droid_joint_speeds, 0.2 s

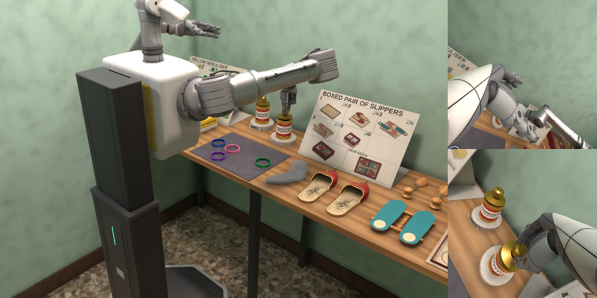R joints 90 40 -95 74 -100 40 -143, 732 -35 159, 0 0 -100, 90 43 0, 25, tips 15 30 134, 26 72 135, 7 71 135, -10 44 68. L joints 28 57 20 127 -99 68 -83, 508 213 514, 25 -96 -16, -95 -27 13, 104, tips 9 10 133, 25 -112 135, 6 -113 135, -11 -113 131. Torso joints 746. Base. Camera -659 -992 857, 63 61 -47, 69 -72 -1

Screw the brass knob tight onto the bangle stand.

[0.27, -0.31, -0.16, 0.07, -0.73, 0.97, 2.32, 0.90, 0.001, 0.009, -0.001, 0.000, -0.009, -0.002, -0.004, -0.005, -0.001, 0.000, 0.000, -0.007, 0.01, 0.00, -0.01, 0.00, 0.00, 0.00, 0.00, 0.00, 0.000, 0.000, 0.000, 0.000, 0.000, 0.000, 0.000, 0.000, 0.000, 0.000, 0.000, 0.000, -0.002, 0.000, 0.000, 0.00]
